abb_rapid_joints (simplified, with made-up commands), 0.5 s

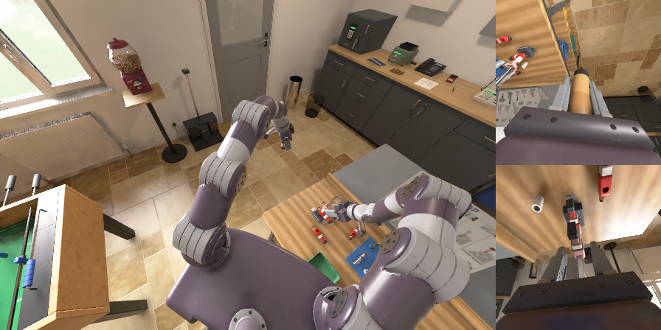R joints 15 55 24 91 -90 -28 22, 487 -190 148, 27 42 -87, -83 56 1, 46. L joints 0 53 5 66 23 45 -69, 633 124 327, 21 -28 -94, 81 59 0, 31. Torso joints 941. Base. Camera 11 33 958, 53 27 -80, 44 -90 0
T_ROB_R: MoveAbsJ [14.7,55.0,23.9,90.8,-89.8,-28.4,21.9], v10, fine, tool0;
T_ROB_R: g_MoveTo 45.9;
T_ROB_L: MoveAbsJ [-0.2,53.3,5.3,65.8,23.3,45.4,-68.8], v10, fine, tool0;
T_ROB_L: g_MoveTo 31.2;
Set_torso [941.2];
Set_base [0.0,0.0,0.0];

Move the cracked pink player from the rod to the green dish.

T_ROB_R: MoveAbsJ [13.7,57.8,23.9,88.0,-88.6,-28.3,21.6], v40, fine, tool0;
T_ROB_R: g_MoveTo 5.8;
T_ROB_L: MoveAbsJ [-0.2,53.3,5.3,65.8,23.3,45.5,-68.8], v10, fine, tool0;
T_ROB_L: g_MoveTo 21.3;
